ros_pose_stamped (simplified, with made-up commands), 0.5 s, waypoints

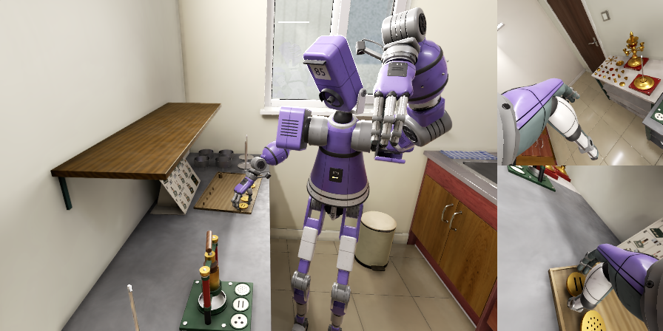R 30 -434 27, 2 -1 -100, 87 -50 2, 59, tips 15 10 124, 23 84 125, 7 84 125, -10 40 66. L 586 121 620, 0 0 -100, -100 0 0, 96, tips 15 12 123, 21 -106 124, 4 -106 125, -13 -107 122. Base. Camera 1231 105 783, -85 -36 -38, -39 92 0
right_pose: {position: {x: 0.0303, y: -0.4342, z: 0.0275}, orientation: {x: 0.866, y: 0.500, z: 0.005, w: 0.007}}
right_gripper: {position: 0.0593}
right_thumb: {thumb_x: 0.0148, thumb_y: 0.0098, thumb_z: 0.1242}
right_index: {index_x: 0.0233, index_y: 0.0843, index_z: 0.1254}
right_middle: {middle_x: 0.0065, middle_y: 0.0839, middle_z: 0.1253}
right_ring: {ring_x: -0.0103, ring_y: 0.0403, ring_z: 0.0657}
left_pose: {position: {x: 0.5857, y: 0.1215, z: 0.6202}, orientation: {x: 0.707, y: -0.707, z: 0.001, w: 0.001}}
left_gripper: {position: 0.0960}
left_thumb: {thumb_x: 0.0151, thumb_y: 0.0120, thumb_z: 0.1231}
left_index: {index_x: 0.0211, index_y: -0.1057, index_z: 0.1242}
left_middle: {middle_x: 0.0040, middle_y: -0.1062, middle_z: 0.1253}
left_ring: {ring_x: -0.0125, ring_y: -0.1069, ring_z: 0.1215}
base: {forward: 0.0000, left: 0.0000, turn_left: 0.000}

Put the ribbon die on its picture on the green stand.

right_pose: {position: {x: 0.0298, y: -0.4342, z: 0.0241}, orientation: {x: 0.866, y: 0.500, z: 0.004, w: 0.007}}
right_gripper: {position: 0.0492}
right_thumb: {thumb_x: 0.0148, thumb_y: 0.0151, thumb_z: 0.1242}
right_index: {index_x: 0.0233, index_y: 0.0789, index_z: 0.1254}
right_middle: {middle_x: 0.0065, middle_y: 0.0786, middle_z: 0.1253}
right_ring: {ring_x: -0.0103, ring_y: 0.0403, ring_z: 0.0658}
base: {forward: 0.0000, left: -0.0001, turn_left: 0.000}
